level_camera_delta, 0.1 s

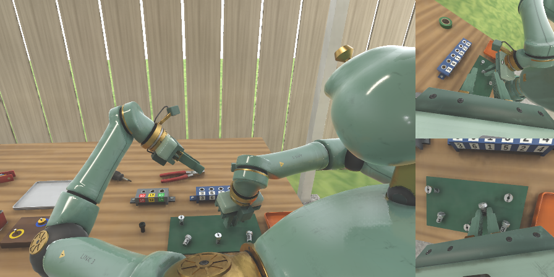R 63 509 558, -17 95 27, 92 6 39, 11. L -30 349 592, 75 65 11, 31 -19 -93, 34. Camera 1370, 0 41 91, 100 0 0

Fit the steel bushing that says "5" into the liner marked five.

R512481508505485506495 L514500503
